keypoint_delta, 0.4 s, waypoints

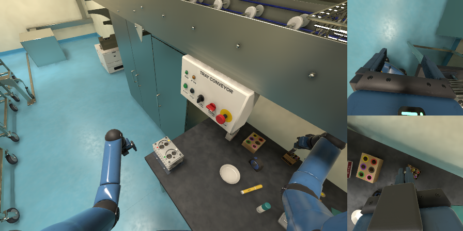R 676 713 441, 17 88 45, 94 0 -35, 7. L -277 812 448, 2 99 15, 81 -11 58, 94. Base. Camera 859, 0 73 68, 100 0 0

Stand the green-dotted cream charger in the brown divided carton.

R499521501507500497494500502 L500500500 B500500500
